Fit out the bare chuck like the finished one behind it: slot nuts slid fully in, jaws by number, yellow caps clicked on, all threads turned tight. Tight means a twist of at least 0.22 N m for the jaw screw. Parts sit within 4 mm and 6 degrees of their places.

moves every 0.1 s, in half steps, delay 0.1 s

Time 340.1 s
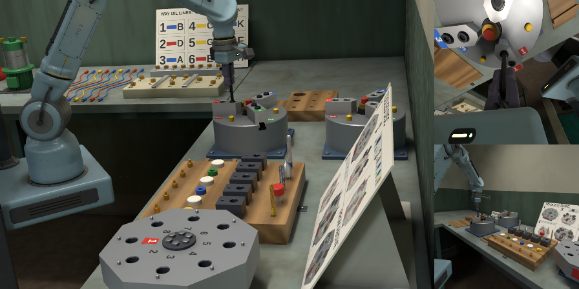C520 R496613668500600500440500420007e425528646

R499504502501498503500
R500504500500494500500
R501502498500494500500
R501498498500500500500
R503500499500506500500
R503500499500510500500
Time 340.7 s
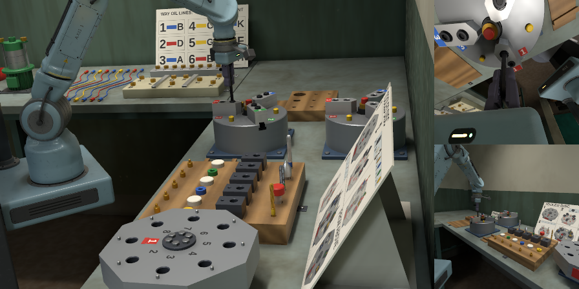C520 R496614668499600501441500419007e425528646

R504500502500510500500
hold
R501500503499500497500
R499500502499494497500
R498500499501488498500
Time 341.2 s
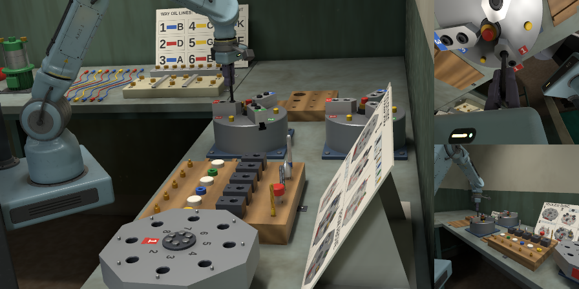C520 R496614668499600500438499422007e425528647

R498500499501490498500
R499500497
R501500498499504502500
R504500497499510502500
R504500500500510500500
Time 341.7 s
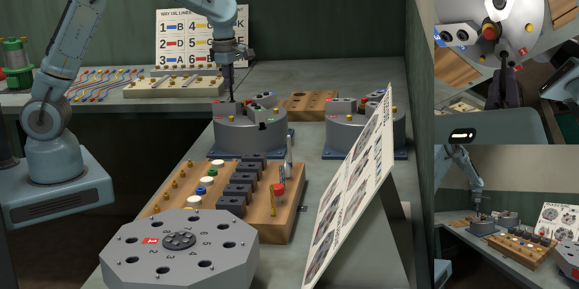C520 R496614668499600501441500420007e425528646

R504500500498508499500
R502502501499500497500
R500504500499494497500
R500504500501494498500
hold
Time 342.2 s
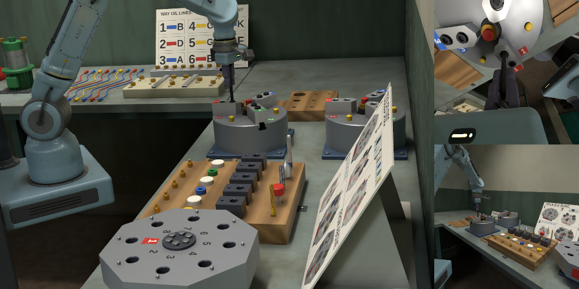C520 R496614668500600500439500420007e425528646

hold
R502500501500522500500
R501500503500548500500
R501500503500576500500
R503500504500596500500
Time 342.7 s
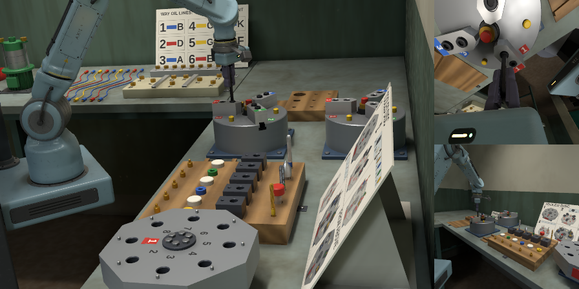C520 R496614668499600501427500431007e425528647

R503500504498606499500
R504500504498606499500
R505500503498606499500
R506500501500606500500
R506500501500608500500
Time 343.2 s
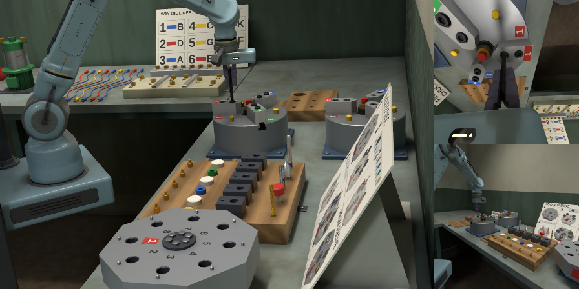C520 R497614669500600500405500531007e424528655

R505500498500610500500
R505500498498608499500
R505500498498610499500
R504500496500614500500
R504500496500614500500
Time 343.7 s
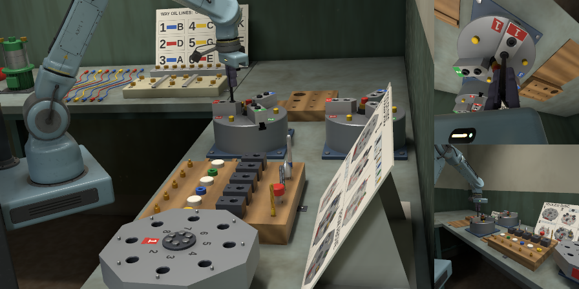C520 R498614669501600500469500595007e424529660

R503500495500612500500
R503502495500612500500
R501502494500614500500
R500502496502612501500e498510535
R498502495502612501500
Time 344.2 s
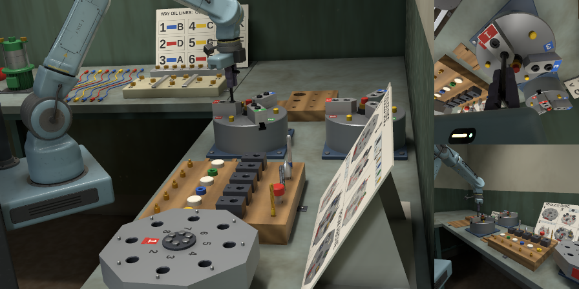C520 R499615668501600499569500572007e423530668

R497500496500614500500
R497500496500612500500
R495500497501612498500
R496502498501610498500
R496502500501614498500
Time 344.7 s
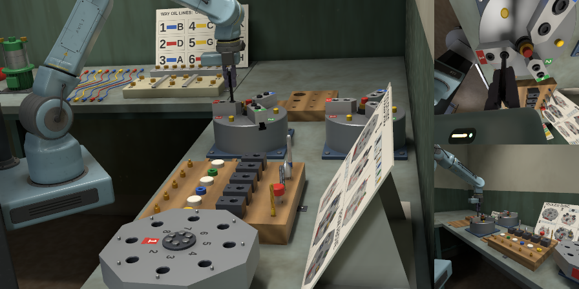C520 R498615666500600499597500474007e422533678

R495502502502612501500
R496502503501612498500e500528554
R496502504501612498500
R497500505501612498500
R499500506501608498500
